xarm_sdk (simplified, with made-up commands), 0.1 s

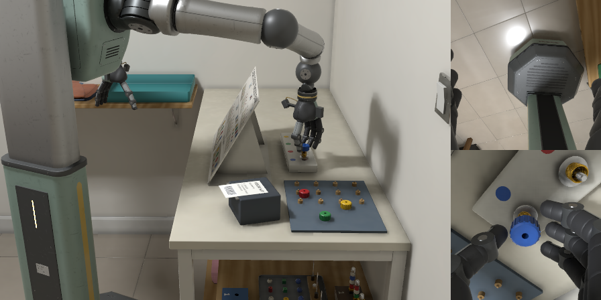R 418 -572 80, 0 0 -100, 96 -27 0, 37, tips 0 -27 145, 23 22 146, 0 27 147, -23 21 146. L 453 171 112, 0 0 -100, 0 -100 0, 126, tips 0 76 145, 23 -74 147, 0 -74 147, -23 -74 147. Base. Camera -1171 -1075 721, 83 41 -37, 44 -90 -1
right.set_servo_cartesian([418.2, -572.4, 80.5, -179.9, 0.0, 74.2])
right.set_gripper_position(246)
right.move_thumb(0.0, -27.3, 145.1)
right.move_index(23.0, 22.1, 145.9)
right.move_middle(0.0, 27.0, 147.0)
right.move_ring(-23.0, 21.5, 145.6)
left.set_servo_cartesian([453.5, 170.5, 111.9, -179.9, 0.1, 0.0])
left.set_gripper_position(850)
left.move_thumb(0.0, 75.8, 144.9)
left.move_index(23.0, -74.1, 146.5)
left.move_middle(0.0, -74.1, 146.5)
left.move_ring(-23.0, -74.1, 146.5)
base.move(0.0, 0.0, 0.0)

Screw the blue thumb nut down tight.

right.set_servo_cartesian([418.8, -572.5, 80.1, -179.9, -0.1, 103.2])
right.set_gripper_position(255)
right.move_thumb(0.0, -28.3, 145.1)
right.move_index(23.0, 25.7, 146.4)
right.move_middle(0.0, 26.4, 146.9)
right.move_ring(-23.0, 26.0, 146.1)
left.set_servo_cartesian([453.7, 170.6, 111.8, -180.0, 0.1, 0.0])
base.move(-0.2, -0.1, 0.0)
